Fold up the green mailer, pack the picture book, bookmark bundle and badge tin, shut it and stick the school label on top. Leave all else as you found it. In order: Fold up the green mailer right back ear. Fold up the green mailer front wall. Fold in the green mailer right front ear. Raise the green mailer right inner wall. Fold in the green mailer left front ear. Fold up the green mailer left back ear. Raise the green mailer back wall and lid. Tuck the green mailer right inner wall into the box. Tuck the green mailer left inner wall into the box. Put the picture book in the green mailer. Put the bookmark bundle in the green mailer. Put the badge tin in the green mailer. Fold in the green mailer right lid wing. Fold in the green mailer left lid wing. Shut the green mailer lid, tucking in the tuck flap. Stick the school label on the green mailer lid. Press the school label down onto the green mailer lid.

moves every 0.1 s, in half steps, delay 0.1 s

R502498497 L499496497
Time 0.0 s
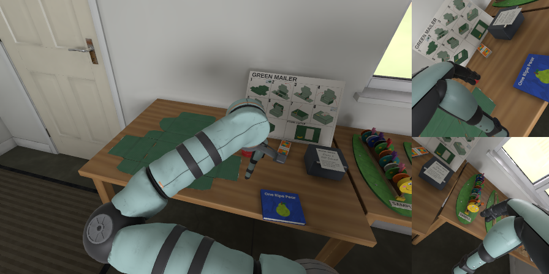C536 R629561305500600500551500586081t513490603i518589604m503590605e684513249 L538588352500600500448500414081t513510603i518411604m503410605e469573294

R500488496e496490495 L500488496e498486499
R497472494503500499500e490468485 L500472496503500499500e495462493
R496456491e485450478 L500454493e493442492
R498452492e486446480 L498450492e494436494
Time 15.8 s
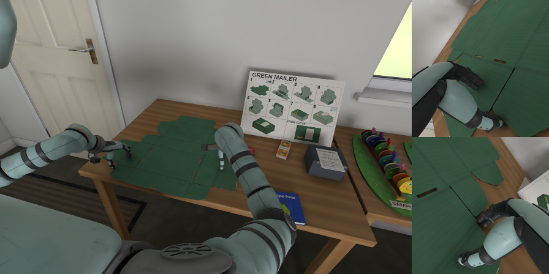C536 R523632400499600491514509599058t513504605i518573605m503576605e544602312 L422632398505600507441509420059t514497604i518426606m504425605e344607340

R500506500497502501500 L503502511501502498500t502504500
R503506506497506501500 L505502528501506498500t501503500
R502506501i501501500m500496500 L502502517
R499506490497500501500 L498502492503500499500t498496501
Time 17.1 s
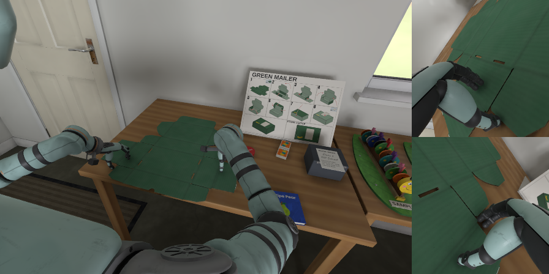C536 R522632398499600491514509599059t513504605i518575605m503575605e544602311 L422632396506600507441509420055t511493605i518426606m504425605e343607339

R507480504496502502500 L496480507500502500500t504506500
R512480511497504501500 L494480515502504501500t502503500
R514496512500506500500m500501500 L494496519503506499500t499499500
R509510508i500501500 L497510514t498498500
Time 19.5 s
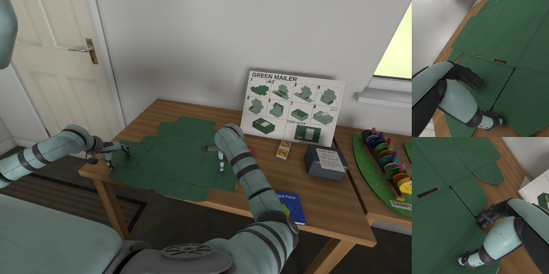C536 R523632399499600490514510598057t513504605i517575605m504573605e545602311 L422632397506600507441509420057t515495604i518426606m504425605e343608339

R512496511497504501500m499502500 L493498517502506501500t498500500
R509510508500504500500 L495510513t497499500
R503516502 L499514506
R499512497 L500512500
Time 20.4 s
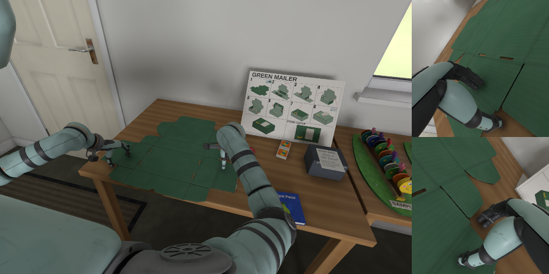C536 R525632401498600491517509598058t513504605i518575605m503574605e544601313 L421632400505600507439509422058t513496604i518426606m504425605e343606340

R498476499 L520476505500510500500
R499464506496492491500 L544470507500524500500
R500464512494486483500 L567478508499540502500
R501476510495488485500 L580484509500550504500
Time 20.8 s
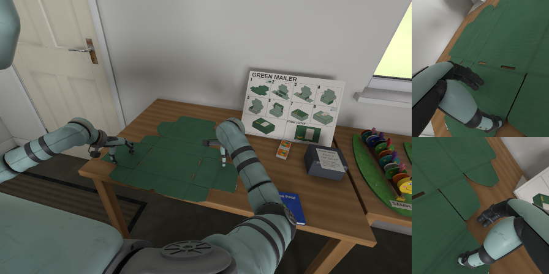C536 R525628402502599489515511598059t513504605i518574605m503575605e544599315 L426629402505600506431508428058t513496604i518426606m504425605e346604345

L584488511500552504500
R501496498 L585488509498552503500e581486548
L585488509498552503500e590484544
L584488511498552503500e596478541
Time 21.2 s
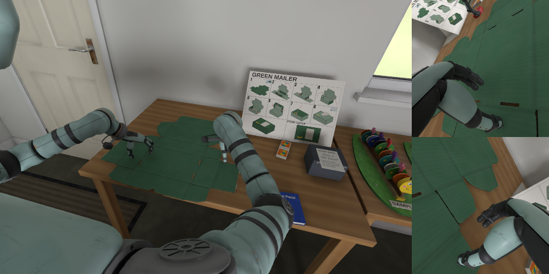C536 R525626403509599487510512599058t513504605i518574605m503575605e543596318 L444627404504600503409505459058t513496604i518426606m504425605e361600356

L582490510500550504500
L574498508500546504500
L562512505498538503500
L537528503499524502500
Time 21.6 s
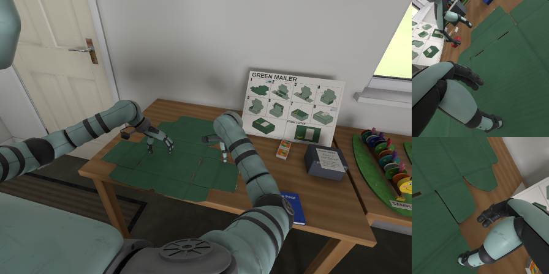C536 R525626403509599487510512599058t513504605i518574605m503575605e543596318 L464627407500600500400500500058t513496604i518426606m504425605e386594365

L513540501
L500536500
L497526498
L495526497
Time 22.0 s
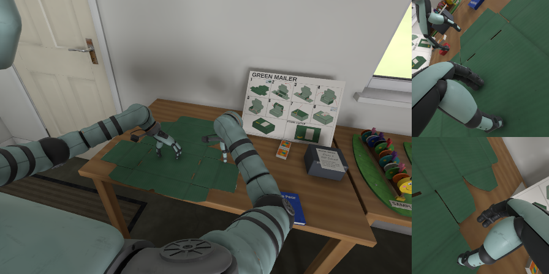C536 R525625403509599487510512599058t513504605i518574605m503575605e543596318 L467632408501600499400501507058t513496604i518426606m504426605e390595364

R501502503
Li501499500m500499501
hold
hold
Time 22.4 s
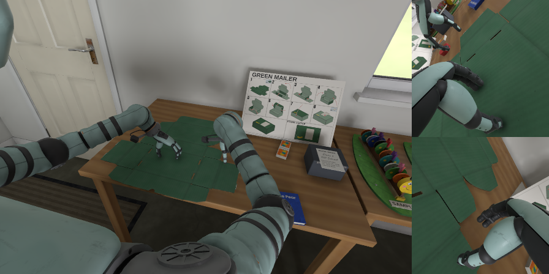C536 R525625403509599487510512599058t513504605i518574605m503575605e542596318 L468632408501600500400501507058t512497604i517426605m503426605e391595364

Li501498500m500498501
Lt502499501
R500500504
R499500506 Lt502498501i502498500m500497501
Li502497500
hold
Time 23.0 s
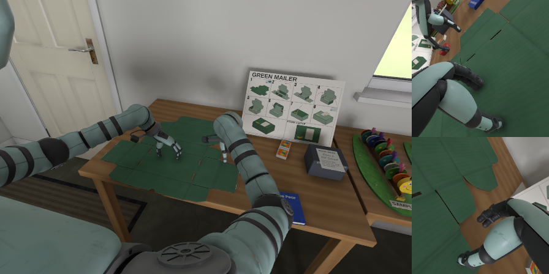C536 R525626404509599487510512599058t513504605i518574605m503575605e542596318 L468632408500600500400500507058t512497605i517426605m504426605e391595364

hold
R501518498 L493516496m499497502
R502536497 L494508494500498500500
R499532497 L495514493t503499500i500499500m500497502
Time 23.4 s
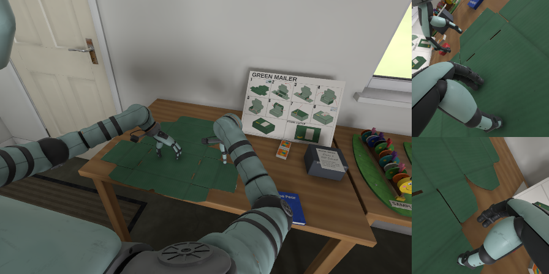C536 R525629404509599487510512599058t513504605i518574605m503575605e542597318 L467632408500600500400500507058t512496605i519424605m503425605e390595364

R497518498 L496522495i499501500
R494508499
R493508500 L496522495i499502500
R492506502 Lt505499500
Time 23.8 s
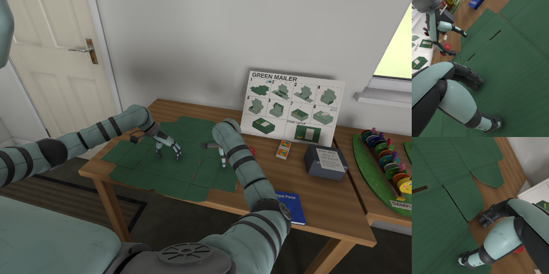C536 R524632403509599488511511599059t513504605i516575605m503575605e541599317 L467632407501600501400501507058t511496604i518424605m502426605e390595364

R491504504i502500500 Lm502496501
R492502502498498503500 L495522497t506499501
R495498501498500508500i503501500
R497488501499502513500 Lt507499501
